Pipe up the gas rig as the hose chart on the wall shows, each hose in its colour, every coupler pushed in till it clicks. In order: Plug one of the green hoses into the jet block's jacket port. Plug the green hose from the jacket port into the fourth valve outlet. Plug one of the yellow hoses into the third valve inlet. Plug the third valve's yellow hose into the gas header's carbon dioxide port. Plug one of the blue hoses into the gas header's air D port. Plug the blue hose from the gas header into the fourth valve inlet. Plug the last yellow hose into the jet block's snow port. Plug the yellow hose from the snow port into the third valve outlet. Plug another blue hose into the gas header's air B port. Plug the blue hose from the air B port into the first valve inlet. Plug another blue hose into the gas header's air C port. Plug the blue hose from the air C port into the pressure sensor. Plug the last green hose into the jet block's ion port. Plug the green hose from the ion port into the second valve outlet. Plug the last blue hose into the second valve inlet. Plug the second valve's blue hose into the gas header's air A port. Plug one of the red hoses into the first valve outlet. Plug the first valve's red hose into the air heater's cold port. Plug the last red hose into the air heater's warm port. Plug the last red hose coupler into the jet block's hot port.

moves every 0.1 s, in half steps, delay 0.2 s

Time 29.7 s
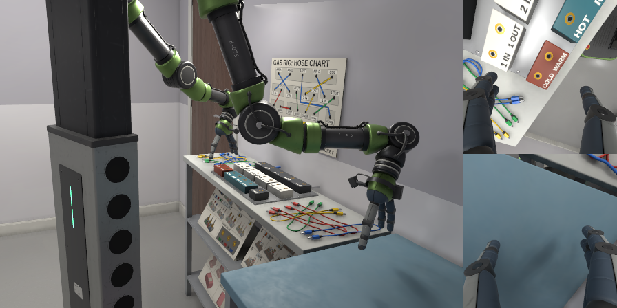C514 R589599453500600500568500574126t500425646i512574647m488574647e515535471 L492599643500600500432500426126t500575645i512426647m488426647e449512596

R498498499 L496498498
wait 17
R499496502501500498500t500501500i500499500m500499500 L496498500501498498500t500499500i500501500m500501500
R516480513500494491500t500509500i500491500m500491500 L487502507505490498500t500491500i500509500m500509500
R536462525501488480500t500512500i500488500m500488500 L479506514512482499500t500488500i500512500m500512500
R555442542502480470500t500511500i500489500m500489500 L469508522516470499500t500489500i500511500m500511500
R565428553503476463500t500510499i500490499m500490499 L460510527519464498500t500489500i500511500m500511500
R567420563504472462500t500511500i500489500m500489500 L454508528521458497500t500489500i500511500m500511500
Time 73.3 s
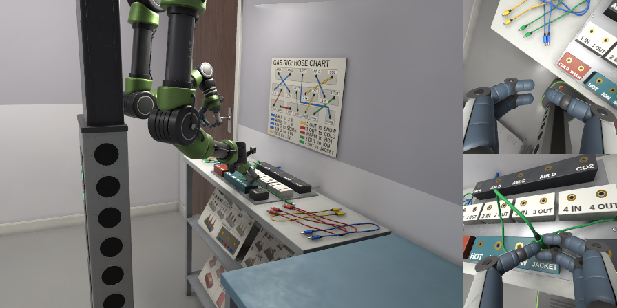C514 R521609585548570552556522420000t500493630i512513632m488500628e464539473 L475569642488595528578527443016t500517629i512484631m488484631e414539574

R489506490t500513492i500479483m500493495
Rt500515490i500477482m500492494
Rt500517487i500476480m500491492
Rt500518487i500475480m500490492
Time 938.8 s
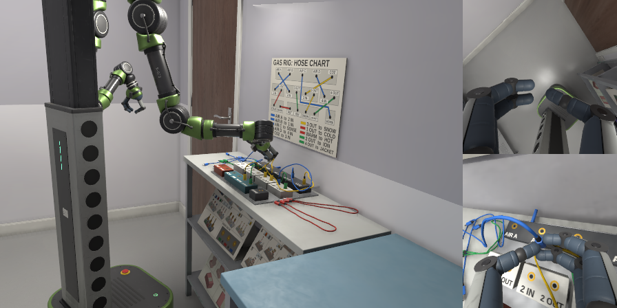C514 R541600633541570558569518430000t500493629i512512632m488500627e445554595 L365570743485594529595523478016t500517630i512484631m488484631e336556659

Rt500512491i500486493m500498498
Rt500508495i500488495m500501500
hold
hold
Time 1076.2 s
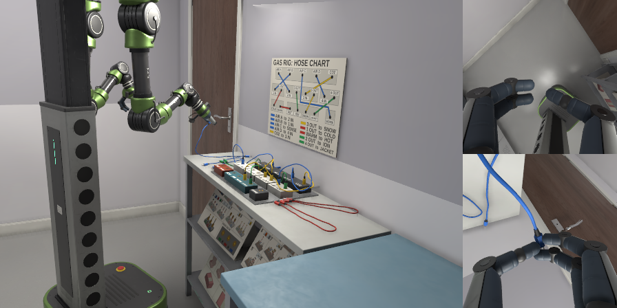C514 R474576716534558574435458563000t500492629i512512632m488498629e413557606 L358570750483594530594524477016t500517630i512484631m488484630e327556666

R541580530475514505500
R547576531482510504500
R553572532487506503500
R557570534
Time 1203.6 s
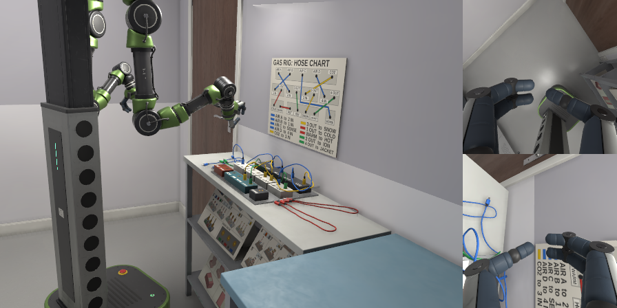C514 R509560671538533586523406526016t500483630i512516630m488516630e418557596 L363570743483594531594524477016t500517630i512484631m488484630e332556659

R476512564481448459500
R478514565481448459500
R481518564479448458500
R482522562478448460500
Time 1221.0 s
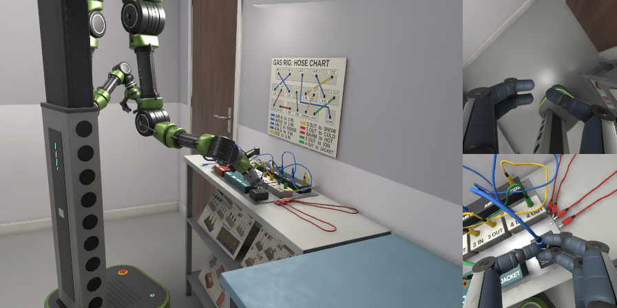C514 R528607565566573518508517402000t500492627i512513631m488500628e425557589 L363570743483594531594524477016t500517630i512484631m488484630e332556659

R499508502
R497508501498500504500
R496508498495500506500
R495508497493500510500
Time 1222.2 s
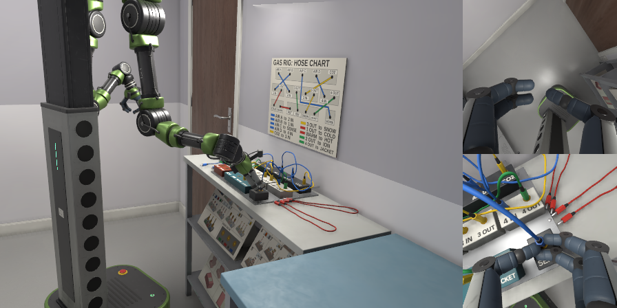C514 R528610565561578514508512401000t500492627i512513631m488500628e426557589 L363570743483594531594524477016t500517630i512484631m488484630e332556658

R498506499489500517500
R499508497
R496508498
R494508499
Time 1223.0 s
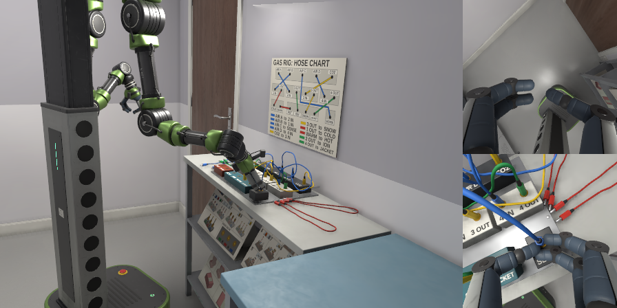C514 R528610565554584510507507400000t500492627i512513631m488499628e427557589 L363570743483594531594524477016t500517630i512484631m488484630e332556659

R498504499
hold
hold
Rt500513491i500486493m500492495
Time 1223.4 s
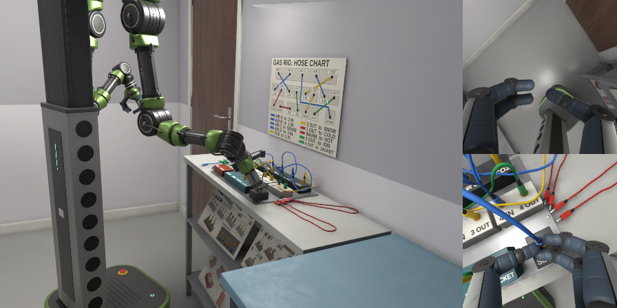C514 R528611565554584509507507400000t500492627i512513631m488499628e427557589 L363570743483594531594524477016t500517630i512484631m488484630e332556659

R496506498t500518485i500482489m500488491
Ri500481489
Rt500518485
Rm500491493
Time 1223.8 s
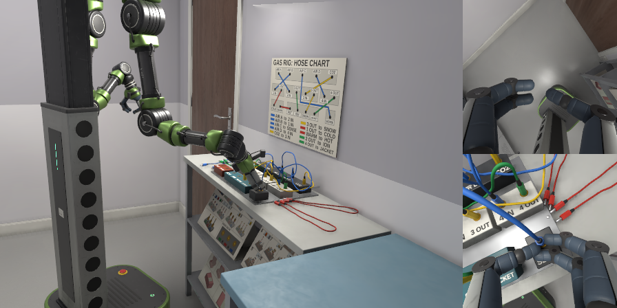C514 R528611565554583509507507400000t500492626i512513631m488496626e427557589 L363570743483594531594524477016t500517630i512484631m488484630e332556659

hold
R497506501
hold
hold
R497508501
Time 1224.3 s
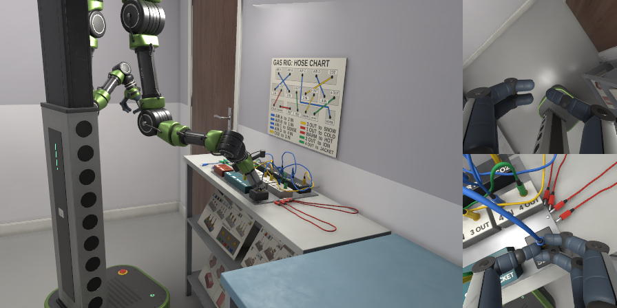C514 R528611565554583509507507400000t500492626i512513631m488496626e427557588 L363570743483594531594524477016t500517630i512484631m488484630e332556659

R497512501
hold
hold
hold
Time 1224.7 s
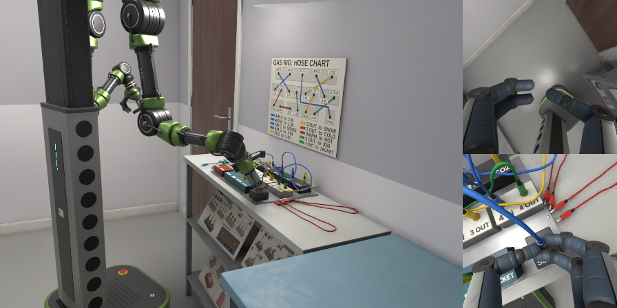C514 R528611565554583509507507400000t500493626i512513631m488496626e427557588 L363570743484594531594524477016t500517630i512484631m488484630e332556659

R496512500
hold
hold
hold
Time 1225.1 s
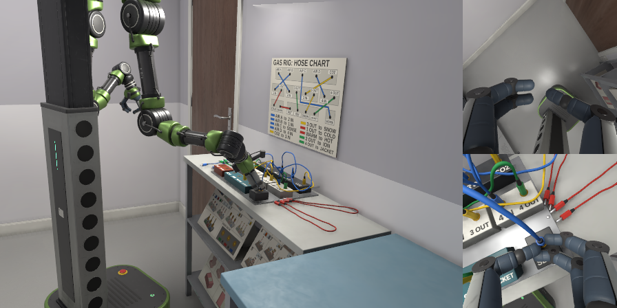C514 R528611565555583509507507400000t500493626i512513631m488496626e427557589 L363570743484594530594524477016t500517630i512484631m488484630e332556658

R495512502
R493512501
R496512500
R498510499
R502510501
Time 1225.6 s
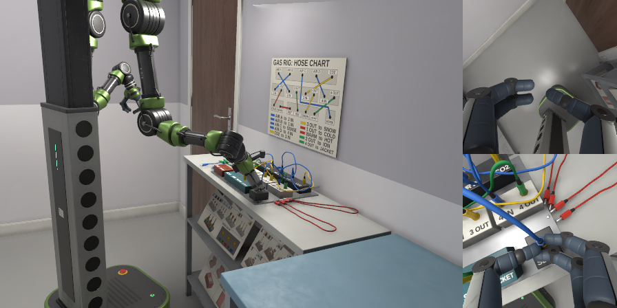C514 R528611565555583509507507400000t500493626i512514631m488496626e427557589 L363570743484594530594524477016t500517630i512484631m488484630e332556658

R500508504t500517488i500480488
R497508505
R494508504
R495508502
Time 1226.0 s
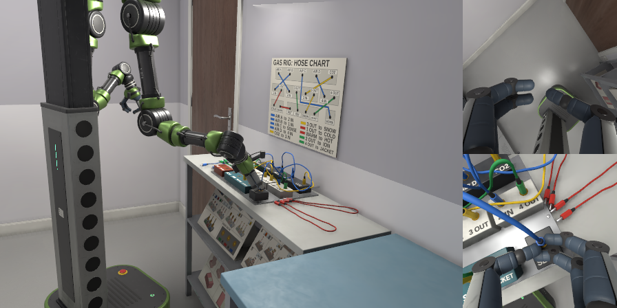C514 R528612565554583509507507400000t500493625i512514631m488496626e427557589 L363570743484594531594524477016t500517630i512484631m488484630e332556659

R496508500
hold
hold
R498506499t500509495i500488495m500495497
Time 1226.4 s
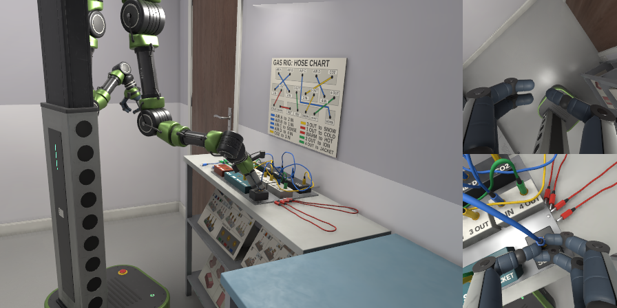C514 R528611565554583509507507400000t500493626i512514631m488496626e427557589 L363570743484594531594524477016t500517630i512484631m488484630e332556659

R499502497t500500499i500499500m500499500
R499500497t500499500i500501500m500501500
Rt500497500i500503500m500502499
R499498497t500497500i500505500m500503499
Rt500495501i500506500m500510501
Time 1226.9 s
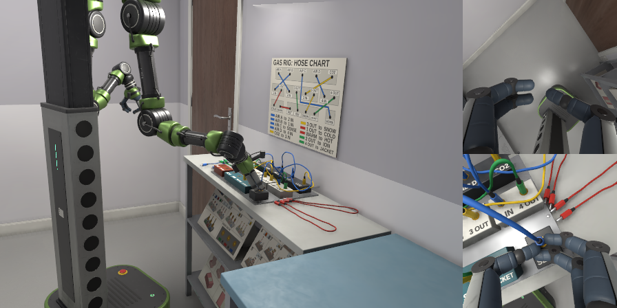C514 R528611565554584509507507400000t500492626i512514632m488497628e427557589 L363570743483594531594524477016t500517630i512484631m488484630e332556659

R492496494501500498500t500495502i500503499m500515502
R487494491502500496500t500495503i500498499m500514503
R481490488504500493500
R481484488506500492500m500505502
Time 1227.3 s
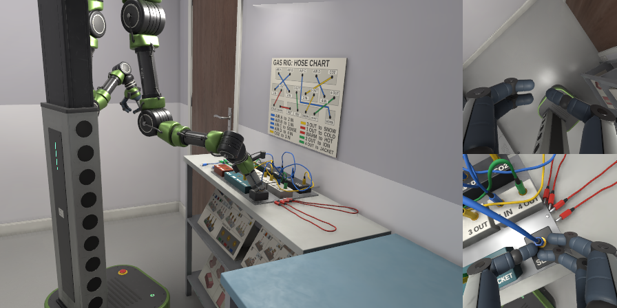C514 R528611565554584510507507400008t500487627i512519631m488506628e427557588 L363570743483594531594524477016t500517630i512484631m488484630e332556659

R485478490507500490500t500499501
R489474495507500490500i500499500
R495478497506500492500
R498484499505500494500
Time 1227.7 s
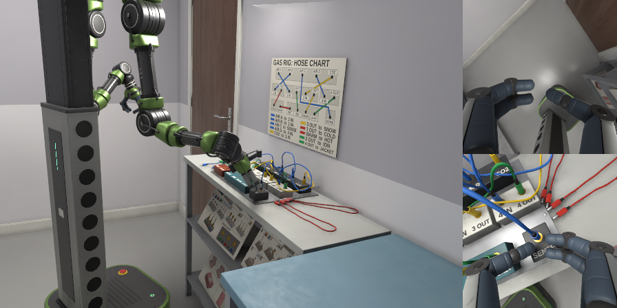C514 R525609563557581512507510401014t500484629i512516630m488515630e425557589 L363570743483594531594524477016t500517630i512484631m488484630e332556659

hold
hold
hold
R512502508502500492500
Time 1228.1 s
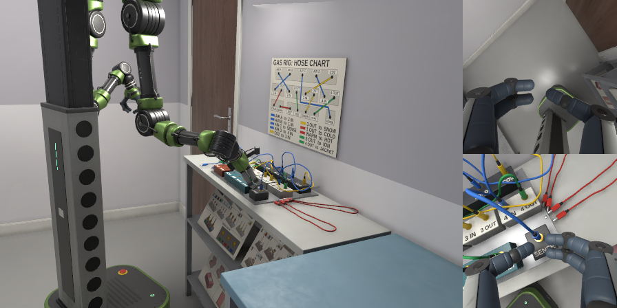C514 R525606563560578515508513401014t500484629i512516630m488515630e425557589 L363570743483594531594524477016t500517630i512484631m488484630e332556659

R521504515504500484500
R520504517504500484500
R512502511
hold
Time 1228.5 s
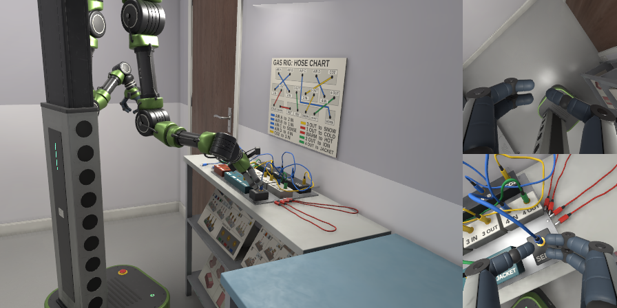C514 R528607564564575516508513401014t500484629i512516630m488515630e425557589 L363570742483594531594524477016t500517630i512484631m488484630e332556659

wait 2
Rt500504500i500496500m500496500
Rt500505500i500495500m500495500
Rt500505500
Rt500505500i500495500m500495500
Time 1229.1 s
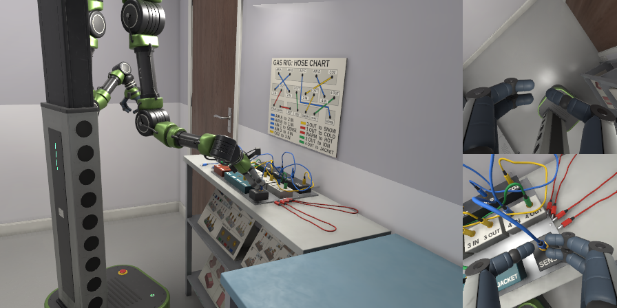C514 R529607565566573516509514401013t500484629i512515630m488515630e425557589 L363570743483594531594524477016t500517630i512484631m488484630e332556659

Rt500505500i500495500m500495500
Rt500505500i500495500m500495500
Rt500501500i500498500m500495500
Rt500507496i500495497m500496498
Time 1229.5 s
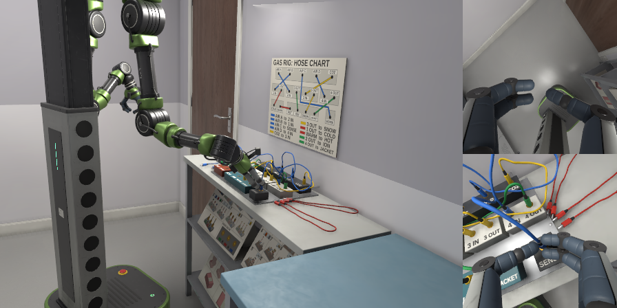C514 R529607565566573516509514401001t500491630i512509631m488509631e425557589 L363570743483594531594524477016t500517630i512484631m488484630e332556659

Rt500513490i500489493m500491494
Rt500518485i500485490m500488491
R498500499i500484490
R499504497t500518486i500483489
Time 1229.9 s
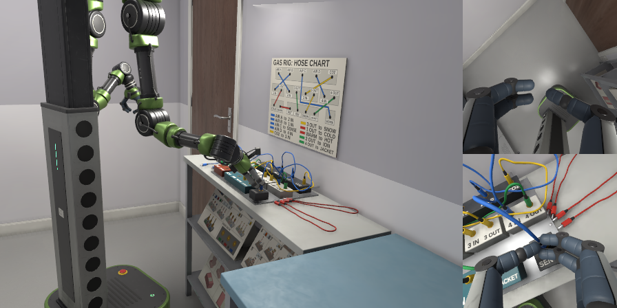C514 R529607565566573516509514401000t500493629i512509631m488502628e425557589 L363570743483594531594524477016t500517630i512484631m488484630e332556659

R500508496t500516488
R500512496
R501516494
hold
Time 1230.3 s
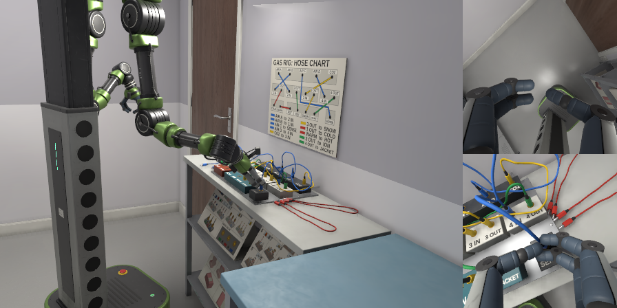C514 R529607565566573516509514401000t500495626i512509631m488500626e425557589 L363570743484594530594524477016t500517630i512484631m488484630e332556659

R500516496m500493496
hold
hold
R503518495
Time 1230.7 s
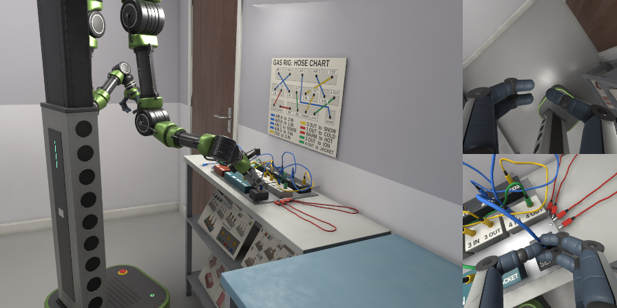C514 R528607565567573516509514401000t500496626i512509631m488500626e425557589 L362570743484594530594524477016t500517630i512484631m488484630e332556658

R503522495
R499522493
R499516493
hold
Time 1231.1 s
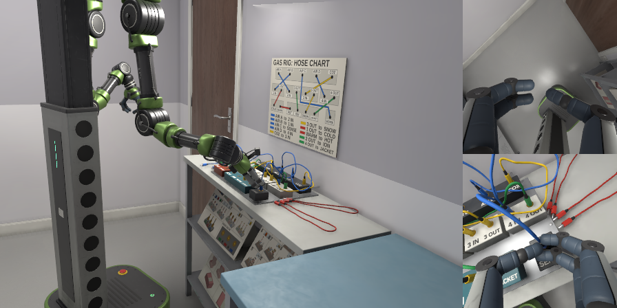C514 R528608565567573516509514401000t500496626i512509631m488500626e425557589 L362570743484594530594524477016t500517630i512484631m488484630e332556658

hold
R501514494
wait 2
R501516494
R501518494
R499518493
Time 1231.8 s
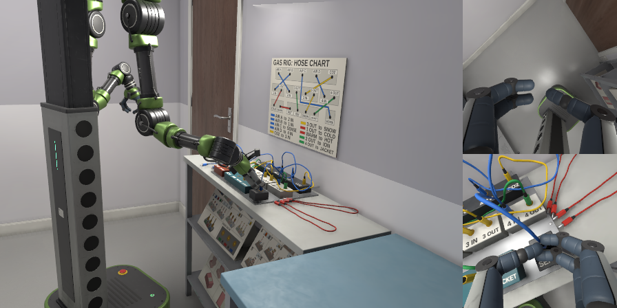C514 R528608565567573516509514401000t500495626i512509631m488500626e425557589 L362570743484594530594524477016t500517630i512484631m488484630e332556658

R497518492
R500518491
R503518490
R505518491
R505518496
R504518497
